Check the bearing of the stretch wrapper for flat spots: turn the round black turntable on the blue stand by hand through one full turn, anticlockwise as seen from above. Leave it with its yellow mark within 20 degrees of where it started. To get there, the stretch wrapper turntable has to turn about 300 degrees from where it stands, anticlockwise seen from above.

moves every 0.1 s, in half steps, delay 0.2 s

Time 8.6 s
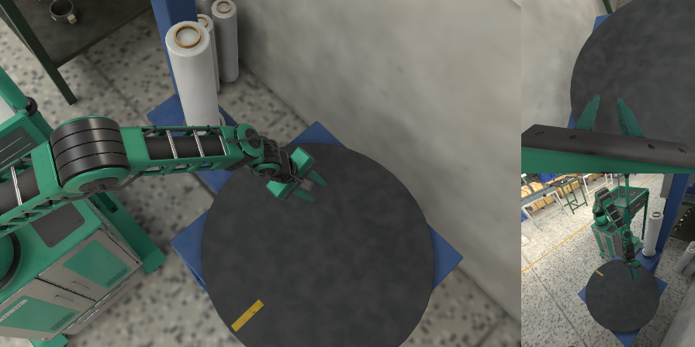C567 R545790360553584504438543434058e432665330

R493480502501500501540
R500498500500500500530
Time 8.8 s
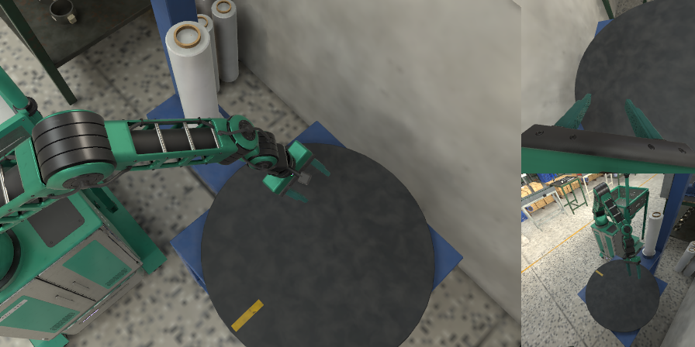C567 R543783360553585504438542434098e429661329

hold
hold
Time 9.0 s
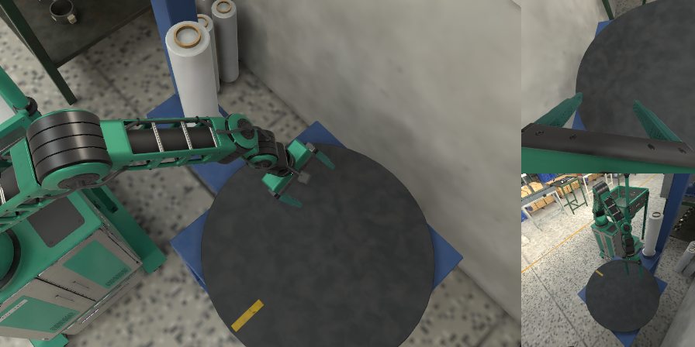C567 R543783360553585505438542434128e428660329

hold
hold
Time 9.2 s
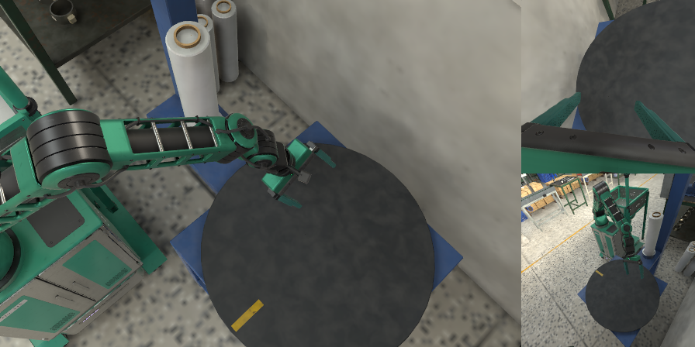C567 R544783360553585505438542434128e428661329

hold
hold
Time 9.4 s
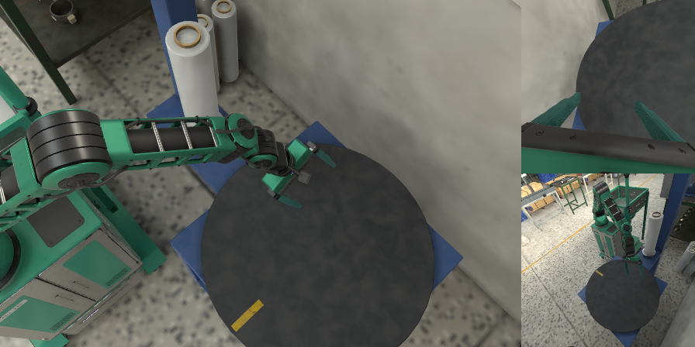C567 R544783360553585505438542434128e429661329

hold
hold
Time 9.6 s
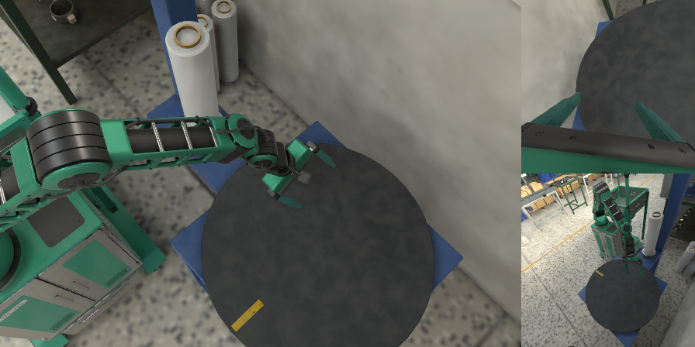C567 R544783360553585505438542434128e429661329

hold
hold
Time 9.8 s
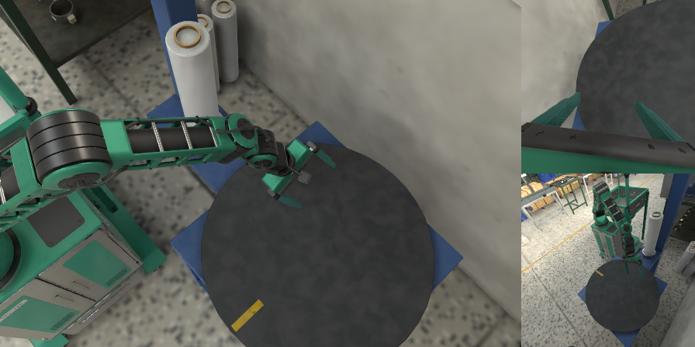C567 R544783360553585505438542434128e429661329

hold
hold
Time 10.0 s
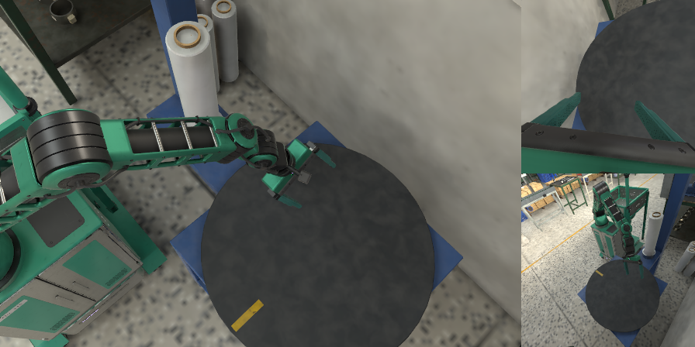C567 R544783360553585505438542434128e429661329

hold
hold
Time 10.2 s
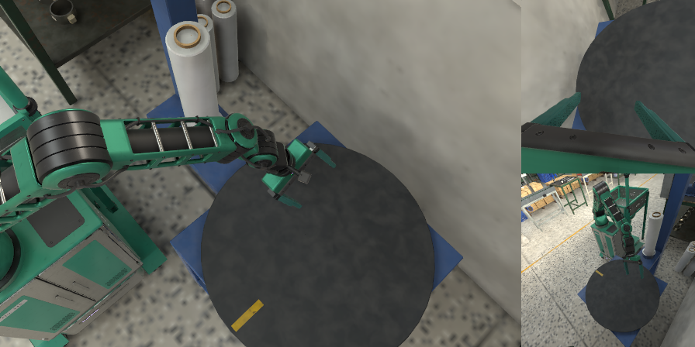C567 R544783360553585505438542434128e429661329

hold
hold
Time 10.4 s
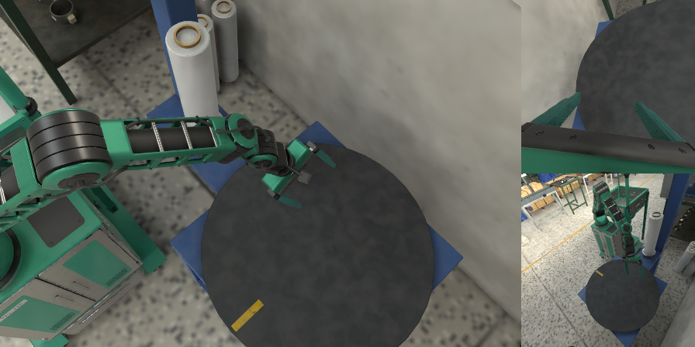C567 R544783360553585505438542434128e429661329

done
